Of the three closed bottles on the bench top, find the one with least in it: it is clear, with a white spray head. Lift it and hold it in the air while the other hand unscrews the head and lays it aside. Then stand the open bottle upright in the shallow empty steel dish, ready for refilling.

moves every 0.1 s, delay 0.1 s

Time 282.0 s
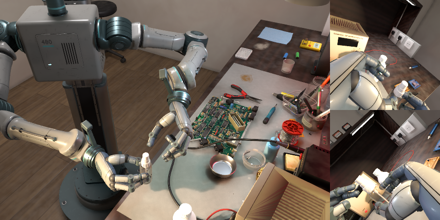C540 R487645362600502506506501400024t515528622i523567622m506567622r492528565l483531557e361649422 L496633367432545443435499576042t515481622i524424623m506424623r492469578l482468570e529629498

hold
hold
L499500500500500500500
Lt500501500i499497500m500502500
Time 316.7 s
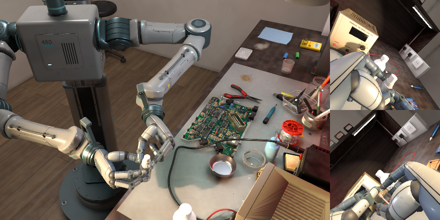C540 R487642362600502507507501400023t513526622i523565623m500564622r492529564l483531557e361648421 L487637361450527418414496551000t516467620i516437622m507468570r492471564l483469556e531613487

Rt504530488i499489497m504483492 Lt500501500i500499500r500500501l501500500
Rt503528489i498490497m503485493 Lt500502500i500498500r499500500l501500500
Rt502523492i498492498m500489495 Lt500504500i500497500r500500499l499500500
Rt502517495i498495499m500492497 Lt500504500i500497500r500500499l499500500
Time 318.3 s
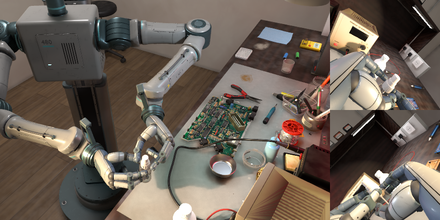C540 R486643361600502506506501400025t515526622i523567622m506565623r492529564l483531557e361648421 L487638362450527418414496551014t515476621i515430623m506464586r492469577l482468569e531613487

L500498499
hold
hold
hold
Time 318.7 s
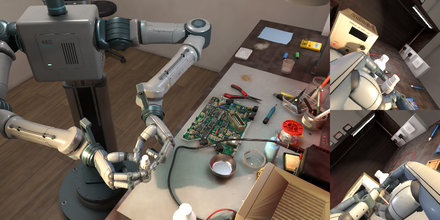C540 R486643361600502506506501400025t515526622i523567622m506565623r492529564l483531557e361648421 L487637361450527418414496551014t515476621i515430623m506464587r492469578l482467570e531613487

Lt500496500i500503500
hold
Li500503500
Lt500497501i501504500
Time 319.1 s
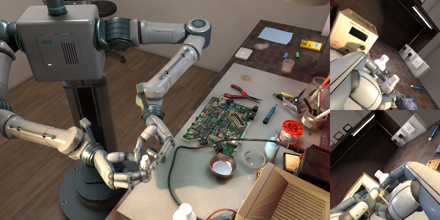C540 R486643361600502506506501400025t515526622i523567622m506565623r492529564l483531557e361648421 L487637361450527418414496551010t515474621i515432623m506464587r492469578l482467570e531613487

Lt500497501
Lt500496500i501504499
Lt500495500i499500500
Lt501493498i501508499m500500499r500500499l500500499
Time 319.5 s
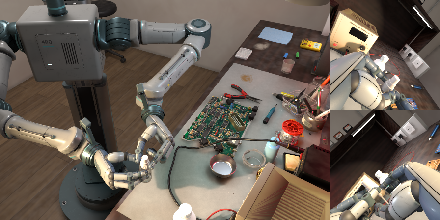C540 R486642361600502506506501400025t515526622i523567622m506565623r492529564l483531557e361648421 L487637361450527418414496551006t515471622i516435623m506464587r492469578l482467570e531613487

Lt501485495i502516497m500502496r500501496l501501496
Lt502480491i504524493
Rt502515496i499495500 Lm500502496r500501496l502501496
Lt502478491i504522493m500502496r500501496l502500496
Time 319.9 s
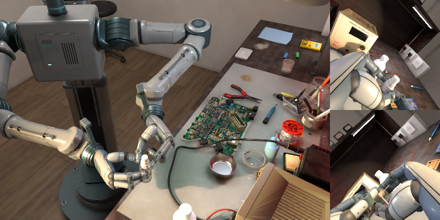C540 R487642361600502506506501400025t514526622i523567622m506565623r492529564l483531557e361648421 L487637361450527418414496551003t515469622i516437622m506465584r492469576l482468567e531613487

Lm500502496r500501496l501500496
Lt502478492m500501496r500501496l501501496
Rt502516495i499494498 Lm501501496r500501496l500501496
Rt502518494i499493498m500490496 Lm501501496r500501496l500501496
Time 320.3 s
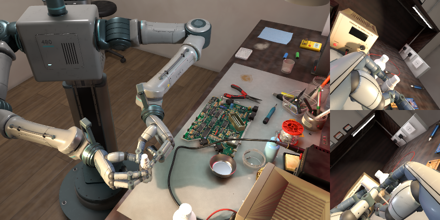C540 R487642361600502506506501400026t515526622i523567623m506566623r492529564l483531557e361648421 L487637361450527418414496551002t515469622i518437623m506467579r492471571l484469562e531612487

Rt502520494i499492498m499489496 Li501521493m500501496r500501496
Rt502520493 Lm500501496r500501496l500500498
Rt503521493
Lt503478491m500500497r500500497l501499499
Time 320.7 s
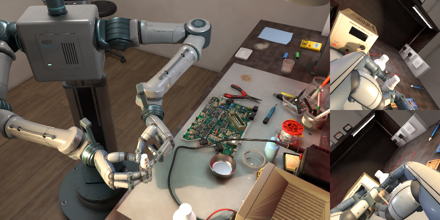C540 R487642361600502506506501400025t515526622i523567623m506566623r492529564l483531557e361648421 L487637361450527418414496551001t515469622i517437622m507468574r492472567l483470558e531612487

hold
hold
Rt501511497i499496499m500494498r500500499l500500501 Lm500499498r500500497
Rt499500500i500499500m500501500r500500501l501500500
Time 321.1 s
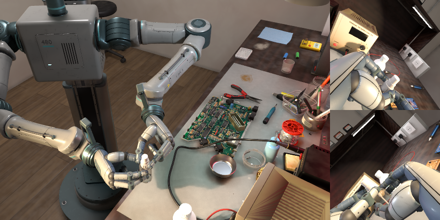C540 R487642361600502506506501400025t515526622i523567623m506566623r492529564l483531557e361648421 L487637361450527418414496551001t516469622i517437622m507468572r492472566l484469557e531612487

Rt500498500i500502500m500502500r499500500l501500500
Rt500496500i500504500m500504500r500500499l501500500
Rt501495500i500507500m500507500r500500503l500500502
Rt501496500r500500505l499500505
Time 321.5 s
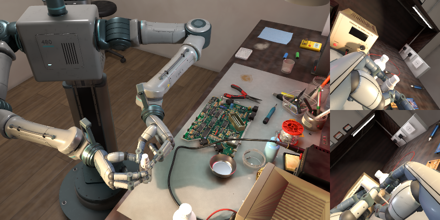C540 R486643361600502506506501400030t514523622i523569623m506568623r492529565l483531556e361648421 L487637361450527418414496551002t516469622i517437622m507467570r492472565l484469557e531613487

Rt500499500i501503500r499502509l499501510
Rl500501507
Rr499502507l500501505
Rr500501503l500501504
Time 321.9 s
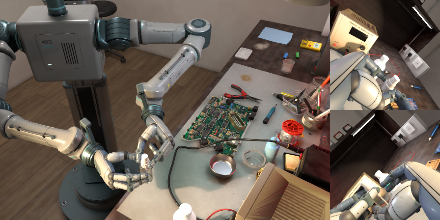C540 R486643361600502506506501400038t515521622i524574623m506574623r492530574l482531565e361648421 L487637361450527418414496551002t515469622i517437622m507467570r492472565l484469557e531613487

R500501500r500501503l500501502 L500500500499502500500
R500503500r500501502l500501505 L501500499498505500500t504478492r499499498
R500504500l500501502 L502501499498509500500
R500504500l500500502 L503501498498513500500
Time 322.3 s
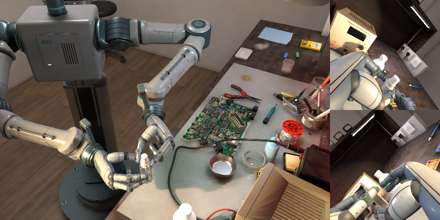C540 R486643361600502506506501400038t515521622i524574623m506574623r492531577l482532568e361648421 L487637361447526419416497554002t515469622i517437622m507467570r492472564l484469557e531614488

R500503500l500500502 L503501498498514500500
Rl500500501 L502500499498513501500
R500500500l500500501 L501500499498510500500
L501500499499505500500
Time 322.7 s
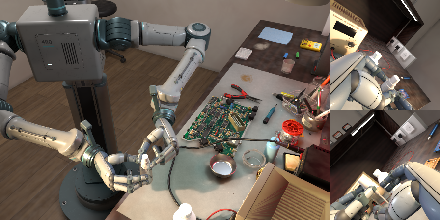C540 R486644361600502506506501400038t515521622i524574623m506574623r491532578l482532570e361649422 L487637361431523432429498571002t516469622i517437622m507467570r492471564l483469556e531619492

L500500500
hold
hold
R501500500
